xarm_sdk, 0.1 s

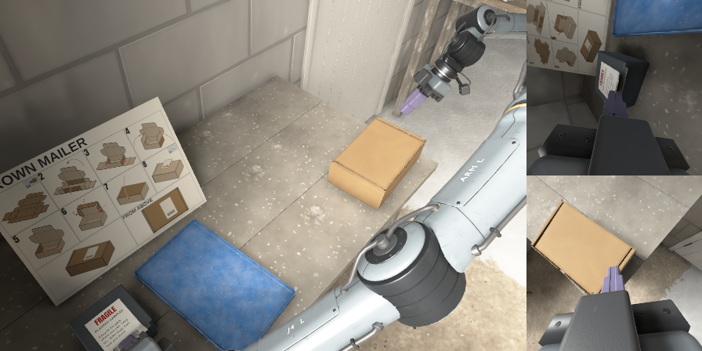R 330 -116 925, 33 41 -85, 72 -69 -6, 0. L 422 790 881, 82 -5 -58, -57 4 -82, 0. Base. Camera 83 852 1630, 41 -53 -74, -77 -63 3
right.set_servo_cartesian([330.1, -115.6, 925.4, -176.1, -31.9, 44.0])
right.set_gripper_position(0)
left.set_servo_cartesian([421.8, 789.5, 880.8, -125.2, 0.4, -93.6])
left.set_gripper_position(0)
base.move(0.0, 0.0, 0.0)

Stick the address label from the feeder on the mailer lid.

right.set_servo_cartesian([330.6, -115.5, 925.5, -176.1, -31.9, 44.0])
right.set_gripper_position(1)
left.set_servo_cartesian([423.5, 789.5, 881.5, -125.0, 0.4, -93.6])
base.move(0.1, 0.0, 0.0)
